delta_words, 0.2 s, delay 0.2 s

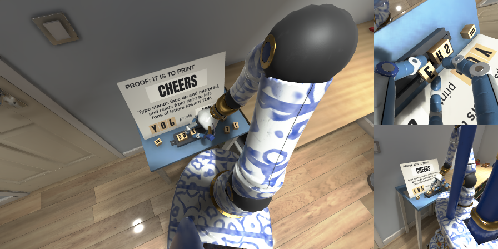R 20 627 288, -59 80 -13, -68 -41 60, 29, tips 0 -24 147, 17 10 145, -22 12 147. Base. Head 7 63. Camera 1493, 0 89 46, 100 0 0

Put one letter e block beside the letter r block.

R left 12 down 7 near 3 ccw 1 tipleft 1 close 15t500504499i500500500m504495498 B500500500 E500500
